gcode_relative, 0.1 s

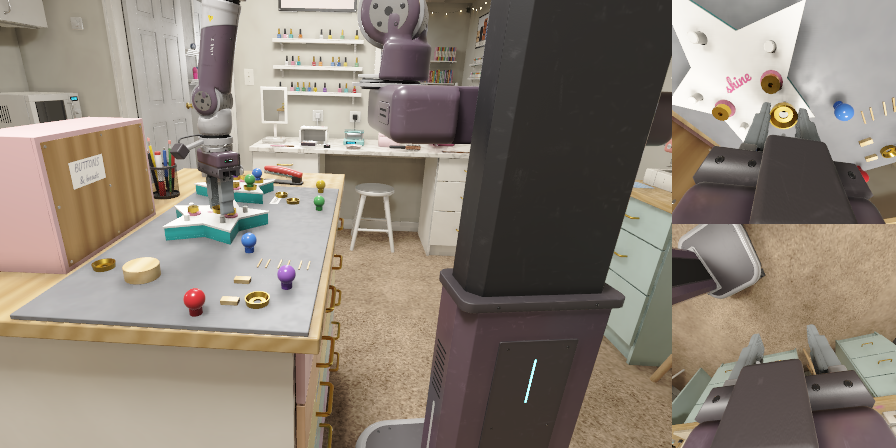R 349 -257 178, 0 0 -100, 98 -22 0, 63. L 196 519 83, 0 0 -100, -79 -62 0, 38. Base. Camera -646 351 348, 93 -10 -35, -10 -100 2

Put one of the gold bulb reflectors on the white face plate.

T2 G91 G1 X0.0 Y-0.5 Z-3.2 A0.0 B0.0 C0.0 S31.7
